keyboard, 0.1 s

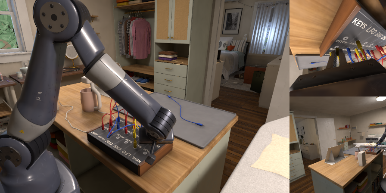R 31 396 576, -4 74 67, -100 -1 -4, 11. Base. Camera 470, 0 34 94, 100 1 0

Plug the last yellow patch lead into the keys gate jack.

> f3 s1 x11
